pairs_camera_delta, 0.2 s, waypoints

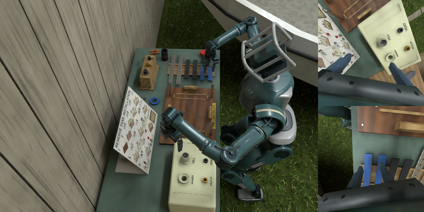R 335 -236 2090, 8 62 78, -98 20 -6, 46. L 63 172 1530, 8 62 78, 61 59 -53, 110. Base. Camera 1593, -8 -62 -78

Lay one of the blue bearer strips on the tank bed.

R: position x=+9 y=-5 z=+25 rotation rx=+0.7 ry=+5.9 rz=+7.4 | base forward=+0 left=+0 turn_left=+0.0
